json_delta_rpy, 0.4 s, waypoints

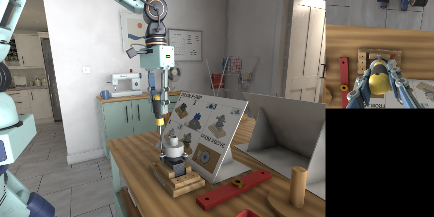R 503 -128 266, 0 0 -100, -36 93 0, 31. Base. Camera 287 -657 374, 39 90 -20, 91 -40 -4

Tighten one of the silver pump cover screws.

{"arm": {"position": {"x": 0.4, "y": 1.9, "z": -1.0}, "rotation": {"roll": -0.4, "pitch": 0.1, "yaw": -55.7}, "grip": 0.16}, "base": {"forward": -0.1, "left": 0.1, "turn_left": 0.0}}
